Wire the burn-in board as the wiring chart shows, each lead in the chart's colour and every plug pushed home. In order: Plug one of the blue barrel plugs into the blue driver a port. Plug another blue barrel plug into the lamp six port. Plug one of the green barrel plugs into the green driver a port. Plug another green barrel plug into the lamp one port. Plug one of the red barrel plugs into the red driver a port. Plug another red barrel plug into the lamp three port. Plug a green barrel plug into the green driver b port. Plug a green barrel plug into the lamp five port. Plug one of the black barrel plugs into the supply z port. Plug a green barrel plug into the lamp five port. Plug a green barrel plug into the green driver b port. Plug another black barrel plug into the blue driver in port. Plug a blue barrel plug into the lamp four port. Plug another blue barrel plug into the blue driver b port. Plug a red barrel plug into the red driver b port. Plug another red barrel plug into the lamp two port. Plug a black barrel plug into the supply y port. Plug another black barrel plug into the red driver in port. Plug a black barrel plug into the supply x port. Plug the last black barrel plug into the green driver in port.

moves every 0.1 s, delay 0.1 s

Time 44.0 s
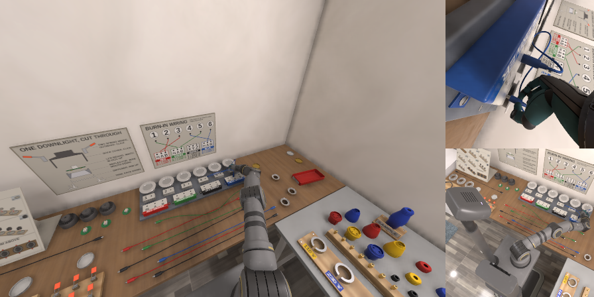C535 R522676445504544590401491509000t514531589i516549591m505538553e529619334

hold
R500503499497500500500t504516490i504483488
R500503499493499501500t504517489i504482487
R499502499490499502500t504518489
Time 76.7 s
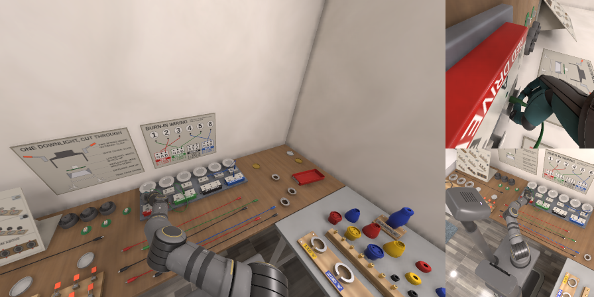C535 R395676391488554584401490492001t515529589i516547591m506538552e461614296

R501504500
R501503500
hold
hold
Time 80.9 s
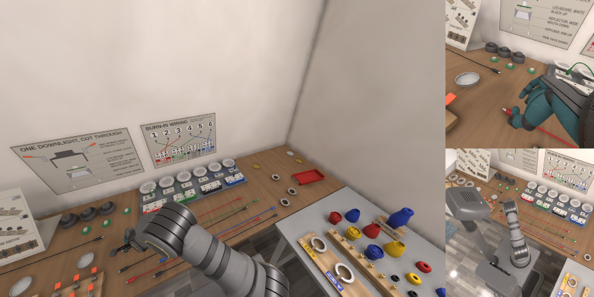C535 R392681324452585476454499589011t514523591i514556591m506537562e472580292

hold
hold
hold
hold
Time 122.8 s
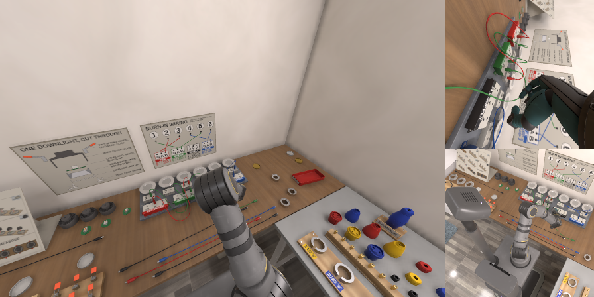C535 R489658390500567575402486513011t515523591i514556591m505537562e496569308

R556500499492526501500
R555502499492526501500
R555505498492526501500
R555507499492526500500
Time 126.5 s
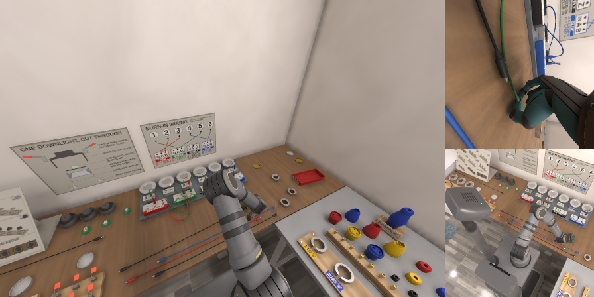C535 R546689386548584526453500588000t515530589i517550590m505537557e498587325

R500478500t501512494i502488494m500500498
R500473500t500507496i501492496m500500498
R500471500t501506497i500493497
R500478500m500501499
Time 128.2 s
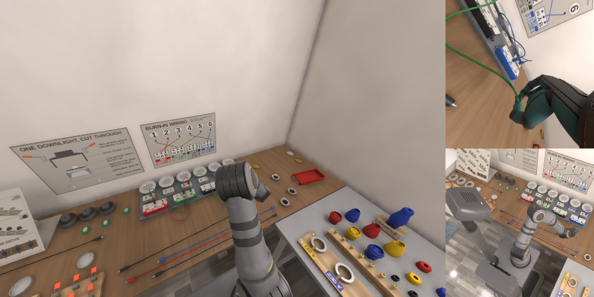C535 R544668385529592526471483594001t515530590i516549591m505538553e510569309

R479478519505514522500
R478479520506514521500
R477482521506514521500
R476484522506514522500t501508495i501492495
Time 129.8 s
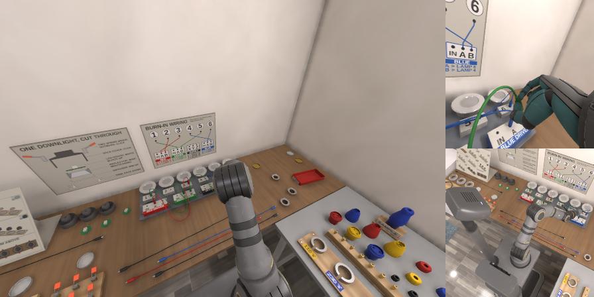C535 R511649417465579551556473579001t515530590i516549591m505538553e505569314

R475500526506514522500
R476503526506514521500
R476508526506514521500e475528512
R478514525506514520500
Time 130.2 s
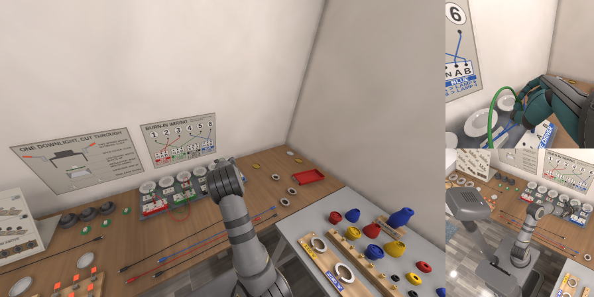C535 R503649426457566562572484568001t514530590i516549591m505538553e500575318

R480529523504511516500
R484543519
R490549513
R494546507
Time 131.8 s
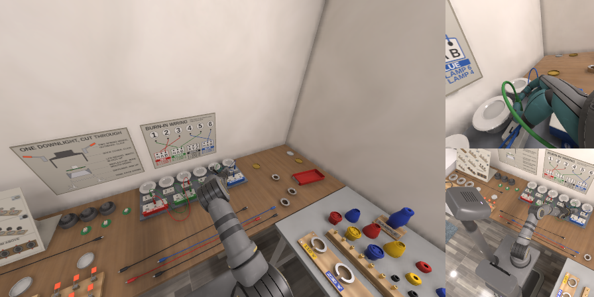C535 R495671436454553571582495557001t515530591i515549591m506538552e492598327

R500503500498500500500
R500507500
R500509500497500499500
R501509500
R501508500
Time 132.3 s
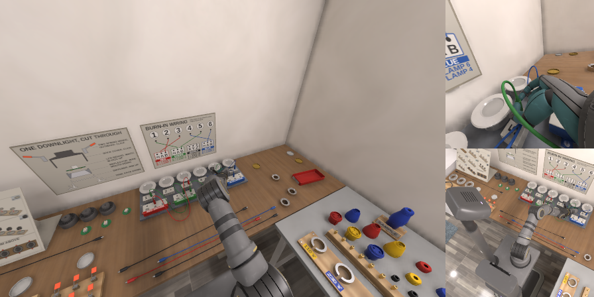C535 R495673435454555570582496557001t515530591i515549591m506538552e492599327

R501506500500500500500
R500505500
R500505500t500509495i501491495m500500501
Rt500511494i502489494
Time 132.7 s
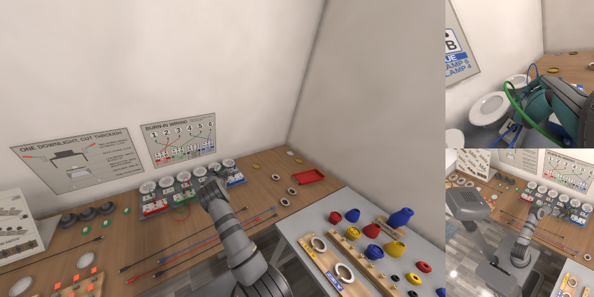C535 R495675436454555570582496557001t516530590i515549591m506538552e492601328

Rt501513493i503488493
Rt501515492i503486492
R500503500t501516491i503485491
Rt502518489i504483489
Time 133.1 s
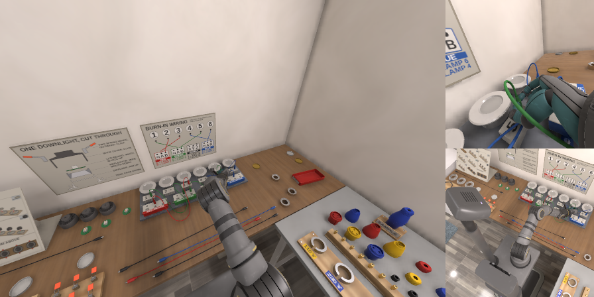C535 R495675436454555570582496557001t516530590i515549591m505538553e492601328

hold
Rt502519488i504482488
R500503500t502521486i504481486
R499504500501500501500
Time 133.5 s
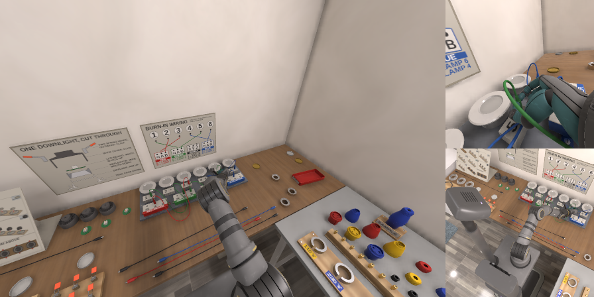C535 R495675436454555570582496557001t516530591i515549591m505538553e491601328

R499506499
R499507500
R499509500
R499510500
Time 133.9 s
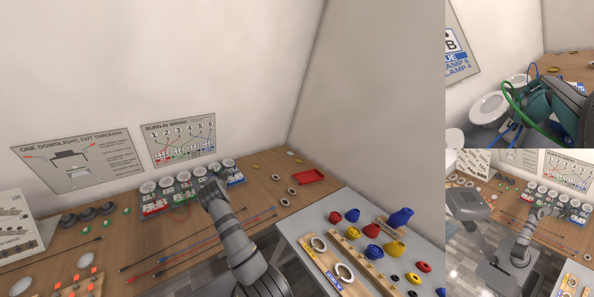C535 R495675436454554571582495557001t516530591i516549591m505538553e492602329

R499511499
R499512499
R499513499
R499513500
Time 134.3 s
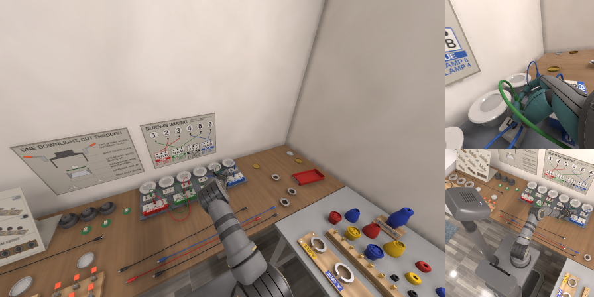C535 R495676436454553571582495557001t518530590i516549591m505538553e491603329

R499514500
R499509500
R499507500
R500505500
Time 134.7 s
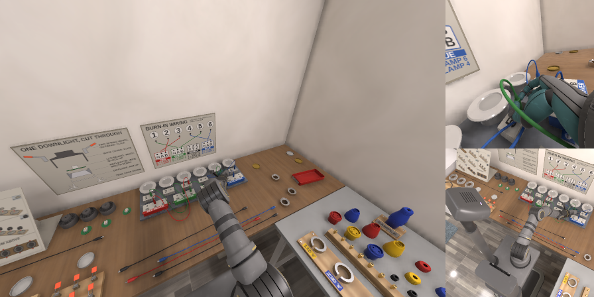C535 R492676435453553571581495558001t518530590i516549591m505538553e490603329

R500504501
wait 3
R500503500t500519488i503482488m500500501
R500502500t498509494i501491494m500499504
R500501500t497498499i499502499m500499507
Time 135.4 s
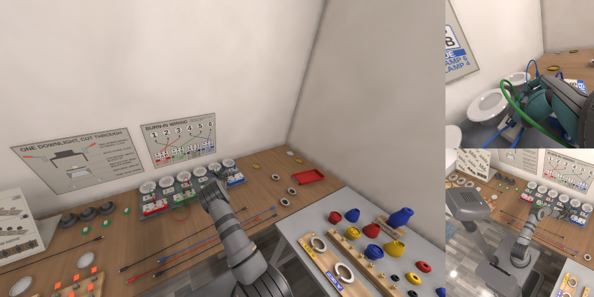C535 R495677436454554571582496557001t518530590i516549591m505538553e492603329

R500499499t497493501i499506500m500501506
R501492492t497491502i499507501m500500503
R500482483t498493501i499506501m500500502e494477489
R494474469t500498500i500502500m500499503
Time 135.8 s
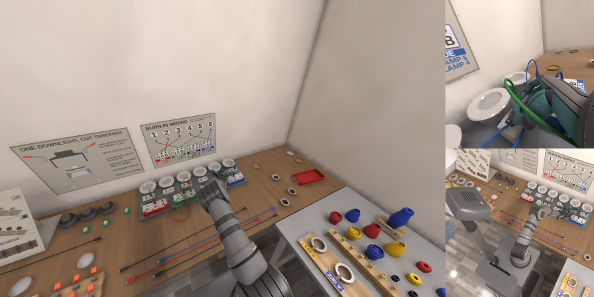C535 R495677435454554570582496557008t515525591i515554591m505537559e492602328

R486471458500499500500
R476472449499494498500i500499500
R468475445498489496500
R462479443498483495500
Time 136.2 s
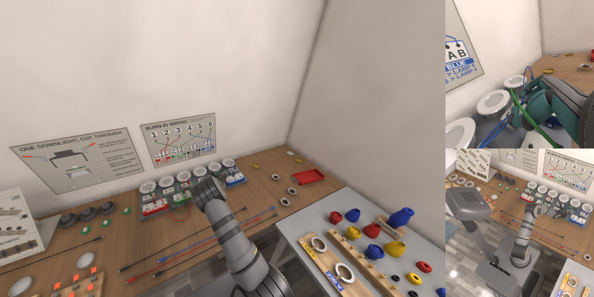C535 R492668424453554570581496558011t515523591i514556591m505536562e488590321

R459482442498481494500
R457485442498479494500
R456487442497479494500t499500500
R454489443497478493500
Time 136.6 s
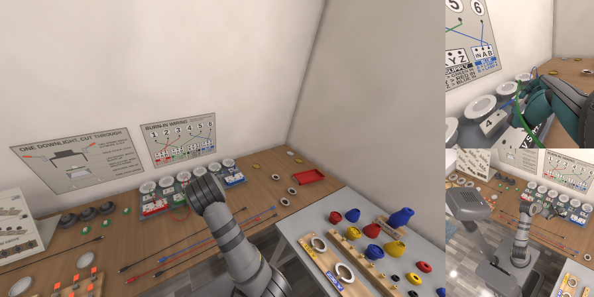C535 R480662406445559560569492572010t515523591i514556592m505536562e488577311

R453490443497478493500e503475469
R453492443498478493500e502478470
R453493443498478494500e503481471
R454495444497478494500
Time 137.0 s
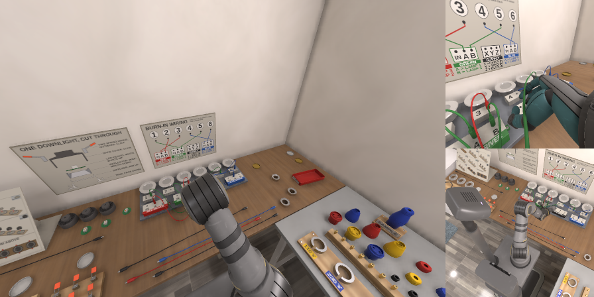C535 R465660388438564544551490586010t514523591i514556592m505536562e489569302

R453496444497478494500
R453498445497479494500t501500500
R453499444498479494500
R453500444498479493500
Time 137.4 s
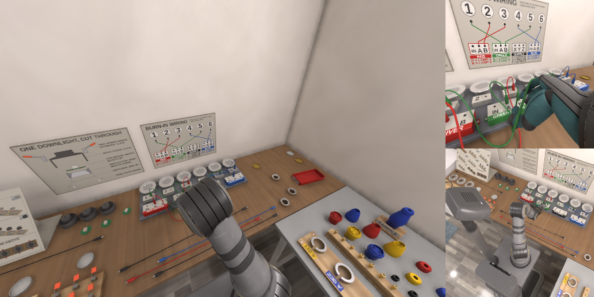C535 R450659370434570528529490595010t514524591i514556592m505536562e491564294

R450501440498478493500
R452502441498478493500t500494501
R452505441498478493500t500491502
R452506439498478493500t501487503
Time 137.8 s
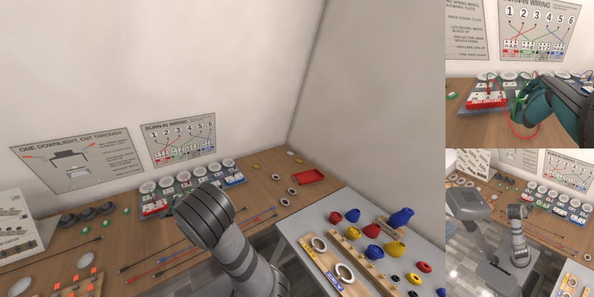C535 R438661349435575511506491599002t513532588i514556592m505536562e494563284

R454508442498479493500t501493501
R454511445497479494500t501500500
R455514446497479494500t500502500e484508489
R456518445497479494500t500502500
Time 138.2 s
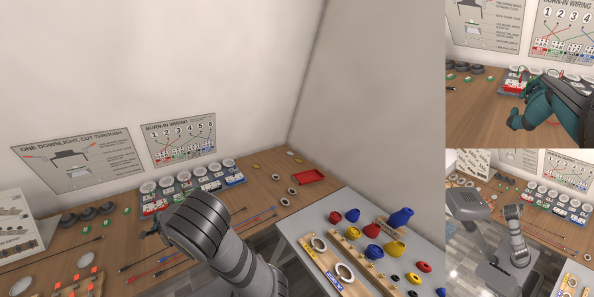C535 R421662334440580495483493598013t515521591i514556592m505536562e489562284

R457522446498479494500
R460528450498482495500t500501500
R464533455498485495500
R472536464
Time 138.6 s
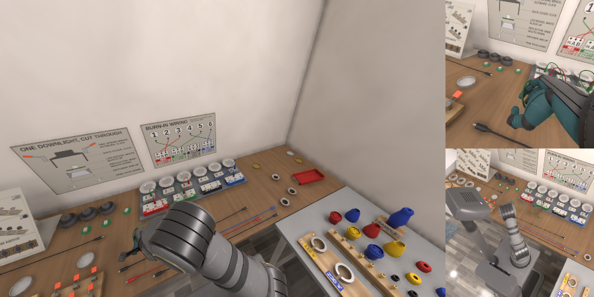C535 R407668317448583481462497592011t515522591i514556592m505536562e482566282

R480535473
R489530484
R494524492
R498515497
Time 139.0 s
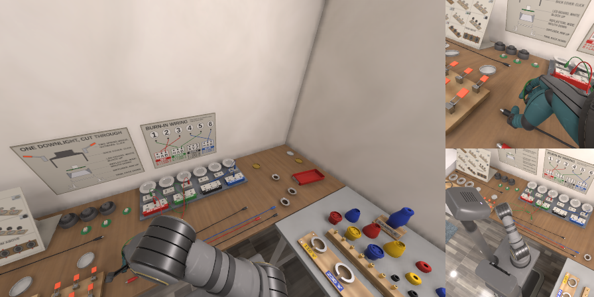C535 R400679307452584475454500589011t515523591i514556592m505536562e473574280

hold
R501503500
hold
hold
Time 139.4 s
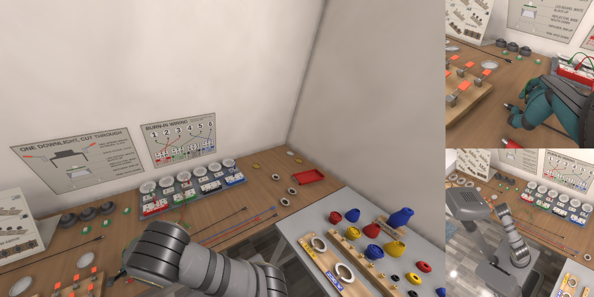C535 R399683306452584475454500589011t515523591i514556592m505536562e471577280

R501507501
R502513501500500501500
R502516501
R502515500
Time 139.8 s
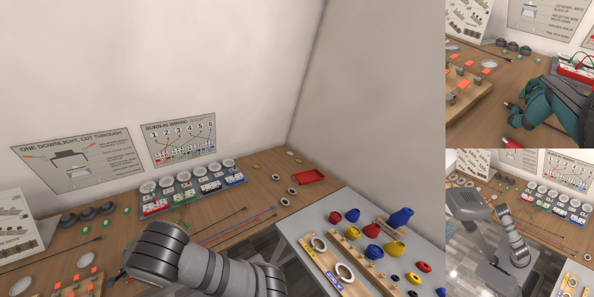C535 R399685306452584476454500589011t515523591i514556592m505536562e470578280

R501511501
R501509501
R501506501
hold
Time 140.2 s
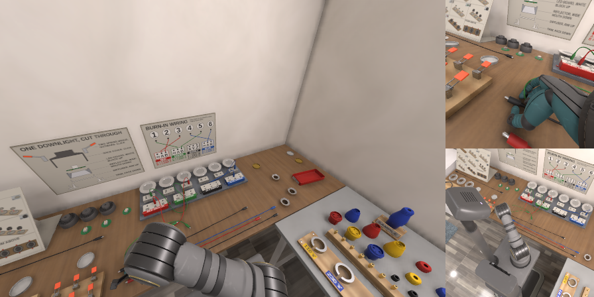C535 R399689306451584475454499589011t515523591i514556592m505536562e468581281

hold
Rt499500500
hold
hold
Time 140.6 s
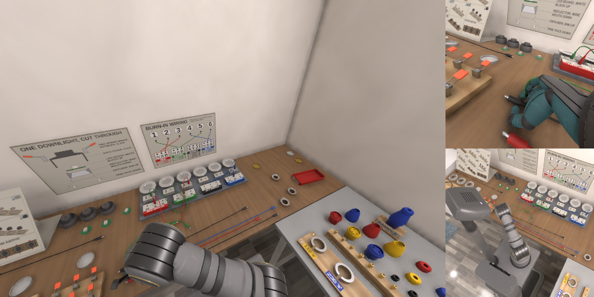C535 R399690306451584476454499589011t515523590i514556591m505536562e468582281

Rt499505500i500495500
hold
hold
Ri500495500
hold
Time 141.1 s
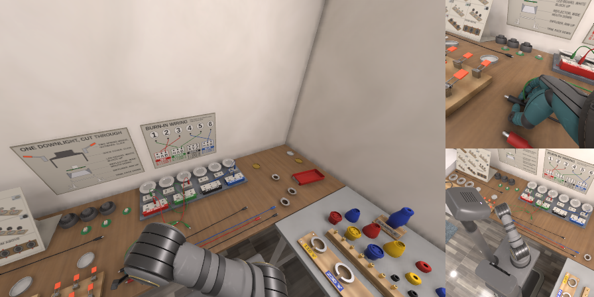C535 R399690306451584476454499589004t515527590i515551591m506536562e468582281

Rt499502500i500495500
Rt499498500i500499500
Rt500505498i501493497m500500499
Rt501513493i503487492m500500497
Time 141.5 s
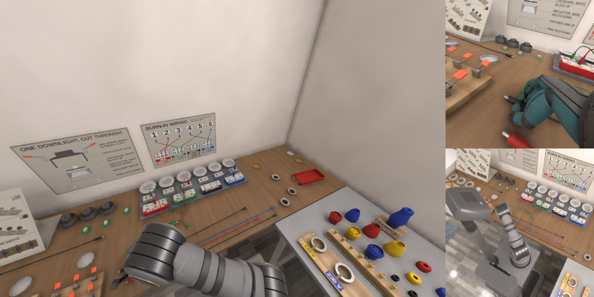C535 R399690306451584476454499589003t515527590i515548591m506536562e468582281

Rt502518490i504484489
R500499501m500500497
R500494501i504484490m500500497
R500488501
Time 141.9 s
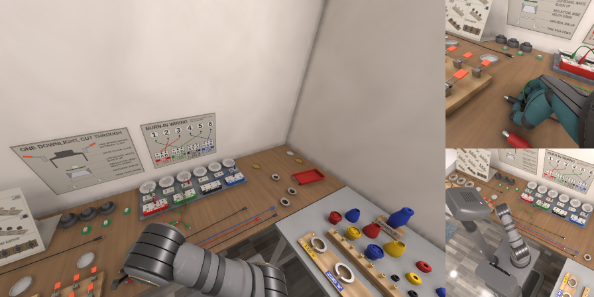C535 R399690306451584476454499589001t515528590i516547591m506536559e468582281

R501481500t501516492i503485491m500500497
R501475500t501512494i503488493
R501471500t501509496i502491495m500500497
R500473501t501509496
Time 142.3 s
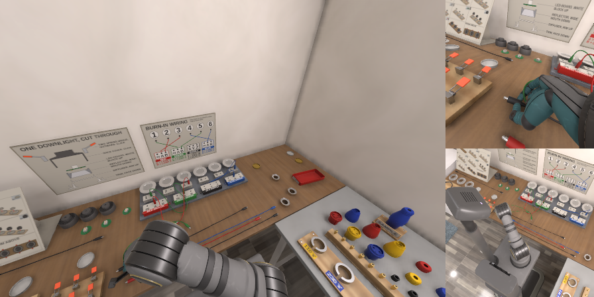C535 R400684306451584476454499589000t515529590i515547592m506536556e470579281

R501482501499500500500
Rm500501499
hold
hold
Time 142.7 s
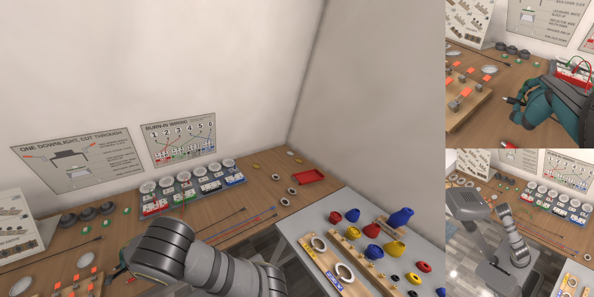C535 R399679306451584475454500589001t514528590i518547592m506537553e474574280

hold
hold
R504488503504498498500
R508476508508495496500
R517466517514492494500
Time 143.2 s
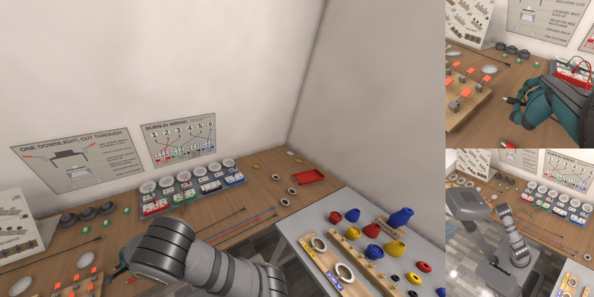C535 R400678306452584475454500589001t514528590i518547592m506537553e474574280

R526462526517490492500
R535464534520489490500
R540467539520488490500t501510495i499490494e531476497
R544472543521488489500t502512494i500488493e529480501
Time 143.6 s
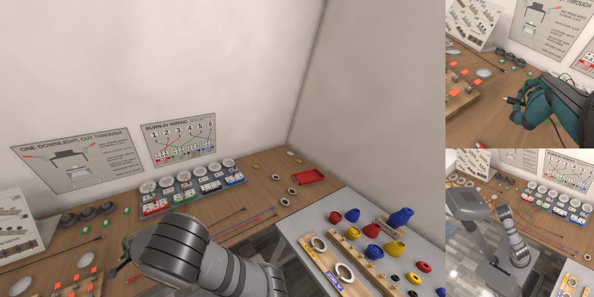C535 R406668313460591486445489583001t514528590i518547592m506537553e482566277

R545476545521488489500t502514493i499487492
R546480547521488489500t504516491i498487491
R546482547521488490500t504514493i501487492m500501499
R546484548521488490500t503512494i502489494
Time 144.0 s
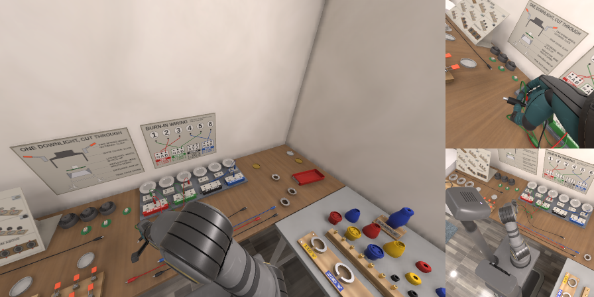C535 R420660327472596502433478571001t513528590i516546592m506537553e491560278

R546485548521487490500i502490494
R546486549521488489500i502489493
R545487549521488489500t503514493i503487492
R545488549521488489500t503516491i503486490
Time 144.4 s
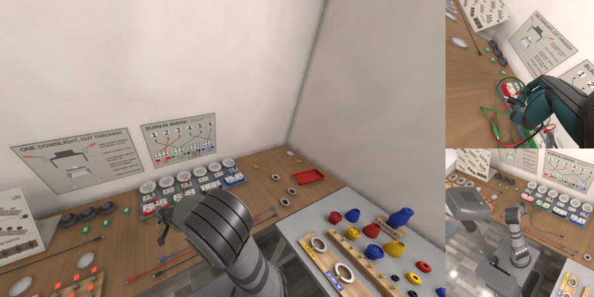C535 R435655342480596521422472556001t514528591i516546592m506538552e498557282

R545489549521488489500t503518490i503484489
R545490550522488490500t503519489i504483488
R545491551522488490500e498504514
R544492551521487490500e493507516
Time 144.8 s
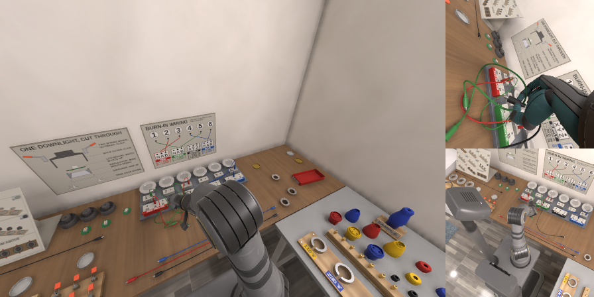C535 R449651358487590541412471538001t514529590i516546592m506538552e502556286

R543493551521487489500
R543494552521488489500
R543495552521488489500
R542496553521488490500
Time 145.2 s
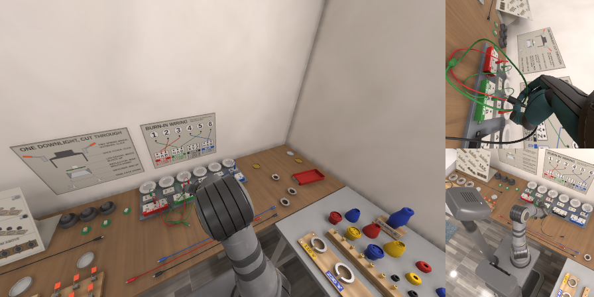C535 R462649374490580559405474519001t514529590i516546592m506538552e499559291

R541496553522488490500
R540498555522488490500
R539501555520489490500
R538506558515492493500
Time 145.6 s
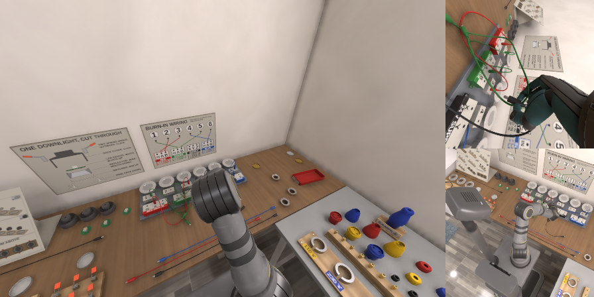C535 R475647391489566575402483501001t514529590i516546592m506538552e495565302

R536513558
R528529551
R519543539e503548542
R510550524500500500500e501544533
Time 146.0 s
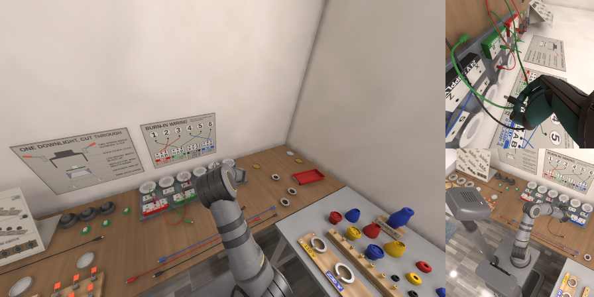C535 R486650409488556582401490492001t514529590i516546592m506538552e496577317

R505547513e500537524
R502538505
R501529501
R500518500t502515492i503486491
